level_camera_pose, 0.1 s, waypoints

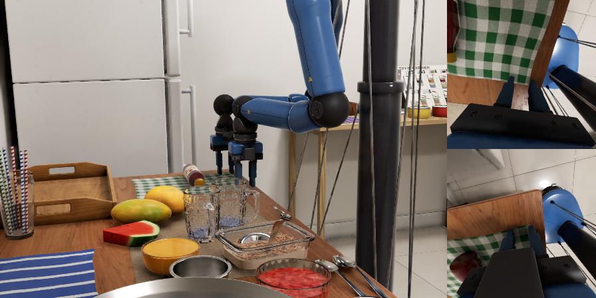R -1 402 1744, 0 100 0, 97 0 23, 31. L 58 389 1514, -1 100 0, 97 1 24, 31. Base. Camera 1176, 0 18 98, 100 2 0
R500601686500600500597500523031 L515597628499600500597501524031 B500500500

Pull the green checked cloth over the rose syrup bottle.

L514597629499600500597501524031 B500500499
